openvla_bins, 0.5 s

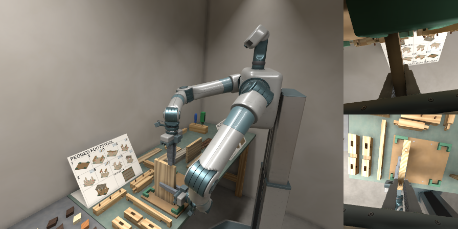R -1 247 1027, -1 95 30, 59 -24 77, 16. L -48 388 1108, -80 -20 56, -60 24 -77, 18. Base. Camera 823, 1 -95 -31

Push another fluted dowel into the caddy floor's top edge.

129 115 124 128 128 128 32 128 128 128 128 128 128 0 128 128 128
